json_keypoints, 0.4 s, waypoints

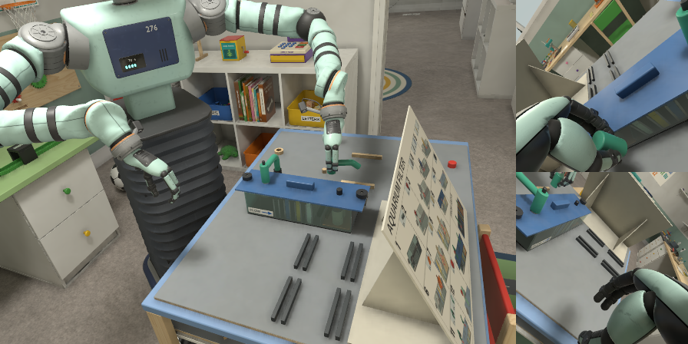R 461 -130 921, -1 -1 -100, 87 50 -1, 37, tips 12 14 104, 20 64 105, 5 64 105. L 552 275 872, 2 4 -100, -79 61 1, 14, tips 13 -24 104, 20 -52 106, 6 -50 105. Base. Camera 1160 -258 1364, -75 40 -52, 52 84 -11
{"right": {"points": [462.1, -129.3, 1041.2, 436.5, -144.2, 921.4, 486.0, -115.7, 920.9], "thumb": [12.3, 14.3, 104.1], "index": [20.1, 64.0, 105.2], "middle": [5.1, 64.0, 105.3]}, "left": {"points": [550.5, 270.3, 992.0, 538.8, 285.1, 872.3, 565.9, 264.3, 871.9], "thumb": [13.0, -24.2, 104.2], "index": [19.6, -51.7, 105.6], "middle": [6.0, -50.2, 105.3]}, "base": [0.0, 0.0, 0.000]}

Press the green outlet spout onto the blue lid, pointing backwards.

{"right": {"points": [462.3, -129.7, 1041.1, 436.9, -144.5, 921.3, 486.2, -116.1, 920.9], "thumb": [11.4, 14.3, 104.1], "index": [20.5, 63.7, 105.2], "middle": [5.7, 65.6, 104.6]}, "left": {"points": [585.5, 247.2, 1001.9, 576.3, 254.4, 882.1, 596.4, 252.8, 882.1], "thumb": [14.9, -46.3, 96.1], "index": [17.8, -39.9, 101.2], "middle": [4.7, -38.7, 99.8]}, "base": [0.3, -0.5, 0.000]}
